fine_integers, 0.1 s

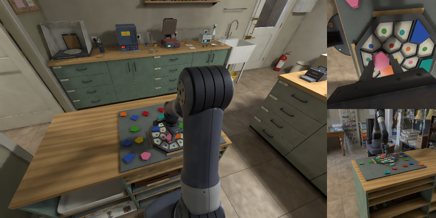R 442 -42 913, 1 0 -100, 98 22 1, 46. Base. Camera 21 129 1532, 72 -22 -66, -29 -96 0
44164,-4220,91344,19589,24514,73,4550,0,0,0

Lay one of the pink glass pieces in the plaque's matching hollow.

44214,-4203,91026,19610,24503,75,4205,19,16,-3
